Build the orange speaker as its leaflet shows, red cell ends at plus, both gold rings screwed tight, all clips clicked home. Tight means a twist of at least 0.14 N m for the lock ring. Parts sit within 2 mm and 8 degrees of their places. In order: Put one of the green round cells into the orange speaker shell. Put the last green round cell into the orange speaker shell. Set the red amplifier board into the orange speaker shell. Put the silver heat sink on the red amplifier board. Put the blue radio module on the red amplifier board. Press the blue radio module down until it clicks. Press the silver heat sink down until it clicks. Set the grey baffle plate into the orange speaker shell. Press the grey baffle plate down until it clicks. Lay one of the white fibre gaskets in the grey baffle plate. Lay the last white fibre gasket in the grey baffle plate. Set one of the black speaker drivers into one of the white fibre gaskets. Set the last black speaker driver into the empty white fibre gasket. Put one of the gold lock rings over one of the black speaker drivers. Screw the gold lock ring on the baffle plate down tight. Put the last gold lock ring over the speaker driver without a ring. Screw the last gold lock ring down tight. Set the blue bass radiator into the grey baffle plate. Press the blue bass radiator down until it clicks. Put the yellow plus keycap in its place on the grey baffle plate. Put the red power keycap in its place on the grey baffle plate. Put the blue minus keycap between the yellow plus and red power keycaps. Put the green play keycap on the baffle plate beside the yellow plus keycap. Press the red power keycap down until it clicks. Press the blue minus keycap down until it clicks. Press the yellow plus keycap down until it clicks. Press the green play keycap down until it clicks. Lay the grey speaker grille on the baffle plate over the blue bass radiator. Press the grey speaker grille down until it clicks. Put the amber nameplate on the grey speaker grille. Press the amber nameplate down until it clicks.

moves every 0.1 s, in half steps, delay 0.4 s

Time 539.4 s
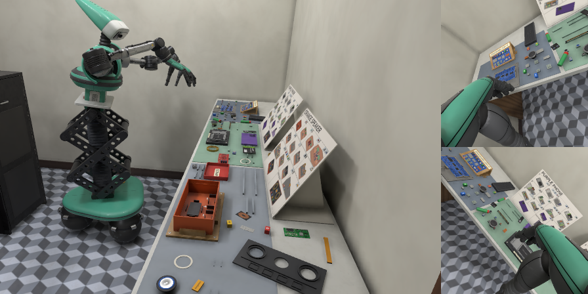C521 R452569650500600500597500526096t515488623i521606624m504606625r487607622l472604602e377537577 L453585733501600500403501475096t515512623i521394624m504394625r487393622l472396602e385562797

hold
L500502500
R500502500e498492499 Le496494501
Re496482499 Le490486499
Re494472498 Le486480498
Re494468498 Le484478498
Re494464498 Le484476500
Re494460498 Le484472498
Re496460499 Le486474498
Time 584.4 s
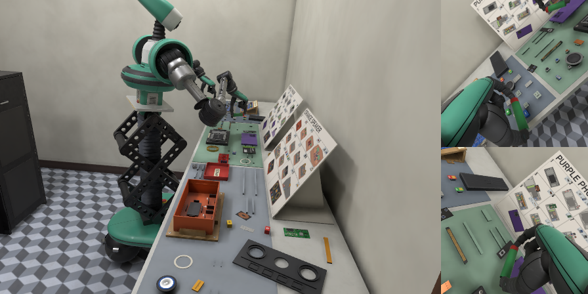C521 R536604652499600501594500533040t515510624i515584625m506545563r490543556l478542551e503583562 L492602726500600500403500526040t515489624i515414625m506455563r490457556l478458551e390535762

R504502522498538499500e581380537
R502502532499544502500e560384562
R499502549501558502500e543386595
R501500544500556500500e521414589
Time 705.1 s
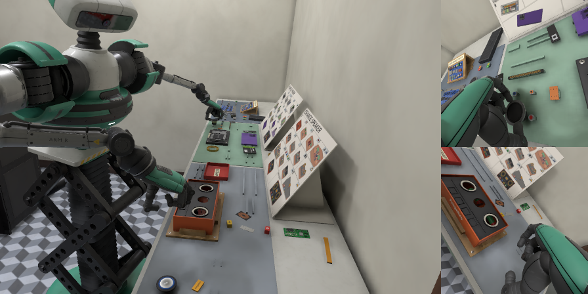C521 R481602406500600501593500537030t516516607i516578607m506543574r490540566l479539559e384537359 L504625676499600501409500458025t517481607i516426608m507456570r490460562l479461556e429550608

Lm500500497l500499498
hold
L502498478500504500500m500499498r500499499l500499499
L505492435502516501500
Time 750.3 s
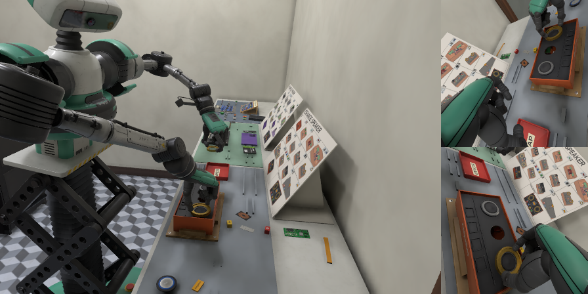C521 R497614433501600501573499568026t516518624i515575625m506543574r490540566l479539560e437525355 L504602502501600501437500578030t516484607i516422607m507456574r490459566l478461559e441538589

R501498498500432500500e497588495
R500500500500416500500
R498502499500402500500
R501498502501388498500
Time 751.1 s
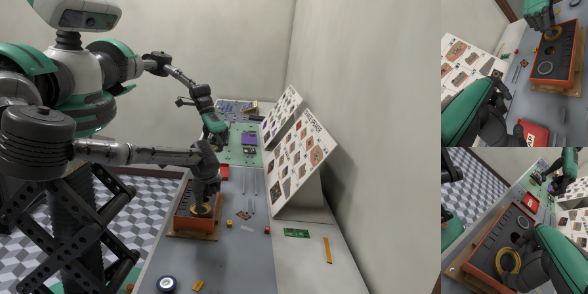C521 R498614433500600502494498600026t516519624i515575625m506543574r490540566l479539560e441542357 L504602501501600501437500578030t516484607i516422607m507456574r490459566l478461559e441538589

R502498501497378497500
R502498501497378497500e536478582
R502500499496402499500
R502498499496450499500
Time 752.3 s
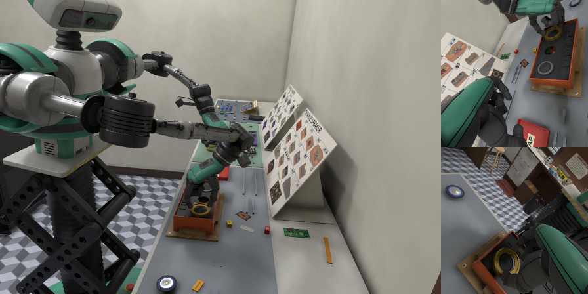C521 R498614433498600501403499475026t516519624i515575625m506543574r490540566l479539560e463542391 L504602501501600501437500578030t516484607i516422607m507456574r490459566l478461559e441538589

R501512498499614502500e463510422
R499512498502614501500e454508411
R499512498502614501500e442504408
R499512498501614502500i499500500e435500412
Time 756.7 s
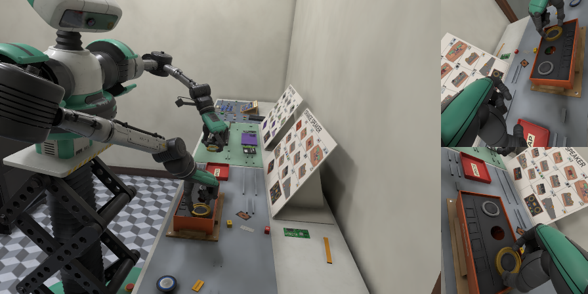C521 R497614433501600501573499569025t515519624i515575626m506543574r490540566l479539560e437525355 L504602502501600501437500578030t516484607i516422607m507456574r490459566l478461559e441538589

R498500499500432500500e502590499
R501500498500414500500
R500498500500398500500
R499500502501386498500
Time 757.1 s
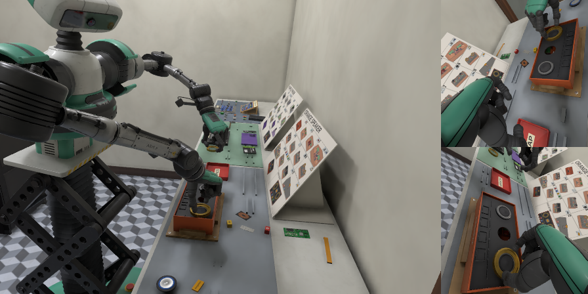C521 R498614433501600502548498588025t515519624i515575626m506543574r490540566l479539560e438528355 L504602502501600501437500578030t516484607i516422607m507456574r490459566l478461559e441538589

R501500502500380500500
R501500502500378500500e574510595
R499500502498376499500
R500500500499376498500e560484599
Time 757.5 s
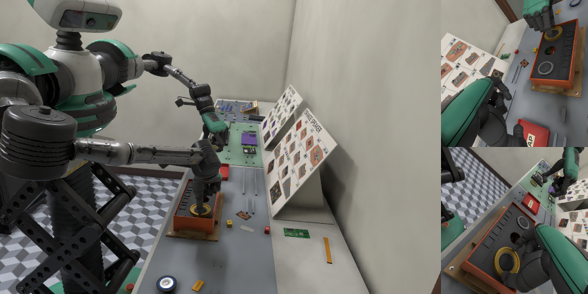C521 R498614433500600502491498600025t515519624i515575626m506543574r490540566l479539560e442542358 L504602501501600501437500578030t516484607i516422607m507456574r490459566l478461559e441538589

R500500500496376499500
R502498499497376497500e536478580
R502498499496408499500
R503498497496456499500
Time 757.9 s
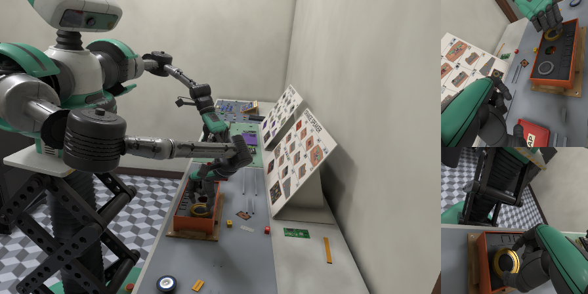C521 R498614433499600503418497557025t515519624i515575626m506543574r490540566l479539560e456546375 L504602502501600501437500578030t516484607i516422607m507456574r490459566l478461559e441538589

R501500496497488497500
hold
hold
hold
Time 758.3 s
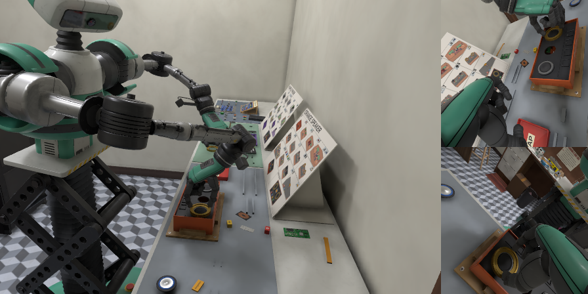C521 R498614434498600503401498485025t515519624i515575626m506543574r490540566l479539560e463543391 L504602502501600501437500578030t516484607i516422607m507456574r490459566l478461559e441538589

R500508500
R500516500500508500500
R500514500500544500500
R501510498500586500500e484514458
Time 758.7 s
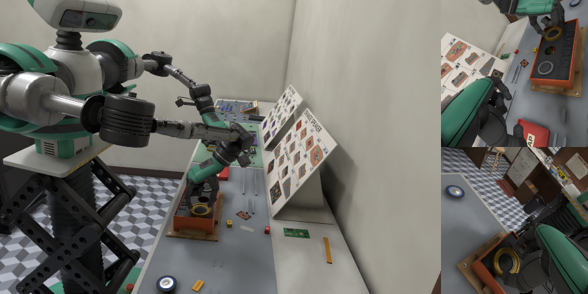C521 R498614433498600501403499475025t515519624i515575626m506543574r490540566l479539560e463542391 L504602501501600501437500578030t516484607i516422607m507456574r490459566l478461559e441538589

R501510498500610500500e476512437
R501508498502614501500i499500499e465510422
R501508498502614501500e450508410
R499508498502614501500e442504408
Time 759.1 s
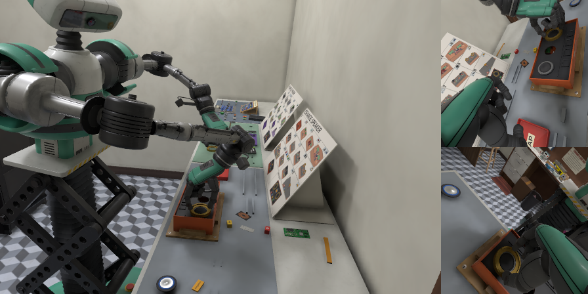C521 R498615433499600501401499487025t515519624i516575626m506543574r490540566l479539560e463544390 L504602502501600501437500578030t516484607i516422607m507456574r490459566l478461559e441538589

R499508498501616502500e435498410
R499508498501616502500t504499501e431492417
R497510497502614501500t505498501i499500501e431484427
R497512497502608501500t506498501e442472445
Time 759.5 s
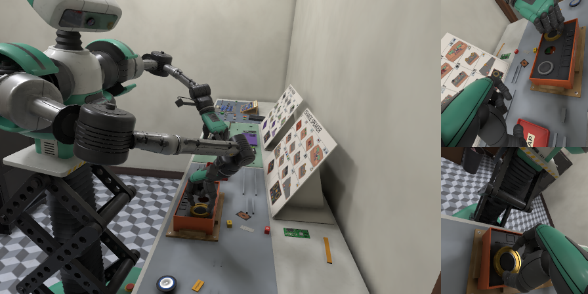C521 R498615433500600502421499561025t513519624i515575625m506543574r490540566l479539560e456545375 L504602502501600501437500578030t516484607i516422607m507456574r490459566l478461559e441538589

R497514497502590501500t507498501e462462465
R497516497502570501500t507498501e480462482
R497518497501560502500e491462494
R494520498501558502500t509497501e496470499
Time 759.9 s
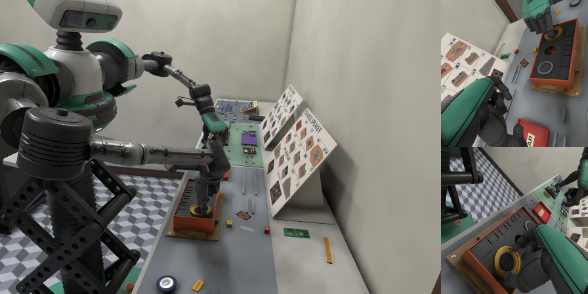C521 R499615433501600501490499600024t511520624i515574625m506543574r490540566l479539560e443542359 L504602502501600501437500578030t516484607i516422607m507456574r490459566l478461559e441538589

R492520500501556502500e491494494
R492522500501556502500t510497501i500502501e490522491
R494524498501558502500t511498500i500502500e490538491
R495526496501562502500t512498500
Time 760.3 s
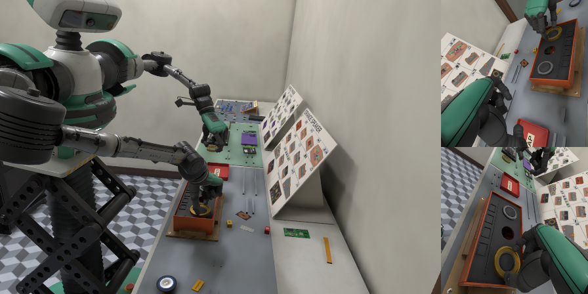C521 R499615433502600501544498590024t511520624i515574625m506543574r490540566l479539560e437533354 L504602502501600501437500578030t516484607i516422607m507456574r490459566l478461559e441538589

R495526496501576502500
R497526497501596502500t512499501
R497526497502610501500t506500501i500499500e539556538
R496524499500616500500t503506500i500494499m500500498r500500498l500500499e559550558
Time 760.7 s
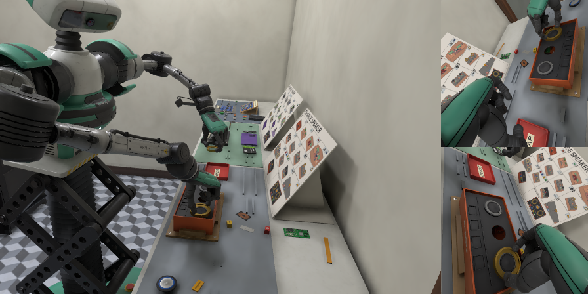C521 R499615433502600501575498567025t512519624i515574626m506543574r490540566l479539560e435534352 L503602502501600501437500578030t516484607i516422607m507456574r490459566l478461559e441538589

R498524501499616502500t503512499i501488498m500500497r500500497l500500497e567550574
R497524503499616502500t506513499i501487498m500500497l501500497e565554582
R494520498499586502500t508513499m500500497r500500497e545540564
R492512498499542502500t511511499i498490498m500500497r500500497l501501498
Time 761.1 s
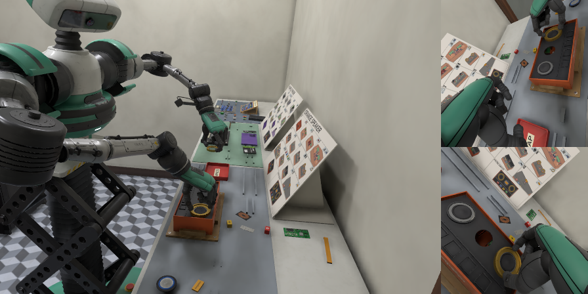C521 R498615433502600501599498510025t514519623i516574625m506543574r490540566l479539560e438543355 L503602502501600501437500578030t516484607i516422607m507456574r490459566l478461559e441538589

R493502494t511507500i498492499m500500497l500500498
R495492495t510504500i497494499m500500497r500500497l500500498
R496490499t508502501i498496500m500500497l500500498
Rt505501500i499497499r500501498
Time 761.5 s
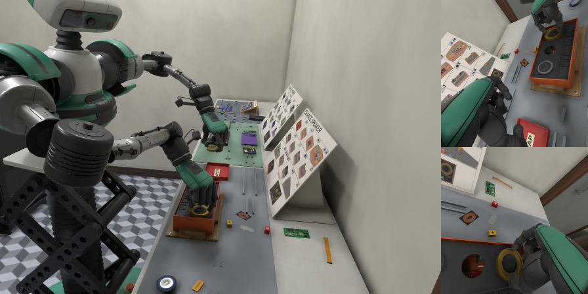C521 R499616434502600500583498445023t504520623i518573625m506544571r490540564l479539557e450551369 L504602502501600501437500578030t516484607i516422607m507456574r490459566l478461559e441538589

Rt501496501i499505501m500500506r500500504l500500504
Rm500500506l500500504
R501500498m500500506
Ri500501500r500500502l500500502
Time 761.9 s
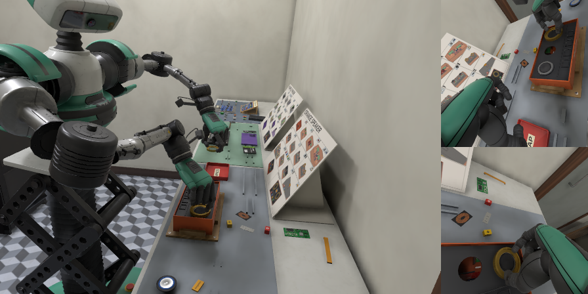C521 R498614433501600500577499437019t514523624i516570625m506544567r490540560l479540554e451551369 L504602501501600501437500578030t516484607i516422607m507456574r490459566l478461559e441538589

Rm500500502r500500502
R501500498
Rl500499501
hold
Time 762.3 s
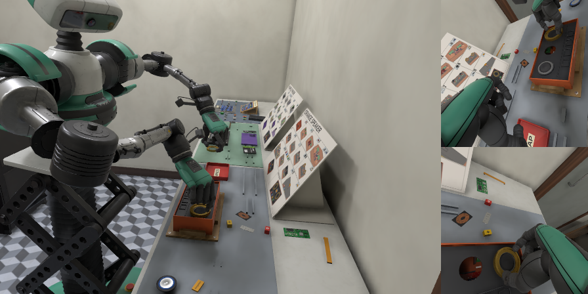C521 R498614433501600500577499436025t515519624i515574626m506543572r490540563l479540557e451551369 L504602502501600501437500578030t516484607i516422607m507456574r490459566l478461559e441538589

hold
Rt500497500i500503500
Rt500491500i500509500
Rt500490500i500509500
Ri500507500
hold
